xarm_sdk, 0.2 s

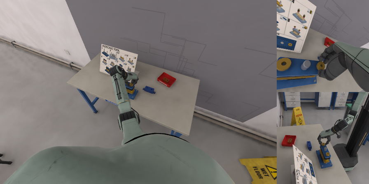R 617 402 964, 0 0 -100, 91 -41 0, 30, tips 15 31 148, 33 79 150, 8 82 150, -14 52 68. Base. Camera 94 37 1713, 51 29 -81, 49 -87 0
arm.set_servo_cartesian([616.5, 402.0, 963.9, 179.9, -0.3, 65.8])
arm.set_gripper_position(219)
arm.move_thumb(14.8, 31.5, 148.2)
arm.move_index(32.7, 78.8, 149.5)
arm.move_middle(7.7, 81.8, 150.0)
arm.move_ring(-14.1, 51.8, 67.9)
base.move(0.0, 0.0, 0.0)

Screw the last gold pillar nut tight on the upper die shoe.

arm.set_servo_cartesian([615.7, 401.6, 983.7, 179.9, -0.3, 67.8])
arm.set_gripper_position(364)
arm.move_thumb(18.8, 20.5, 148.1)
arm.move_index(30.7, 92.8, 149.5)
arm.move_middle(7.7, 91.8, 150.0)
arm.move_ring(-13.1, 48.8, 75.9)
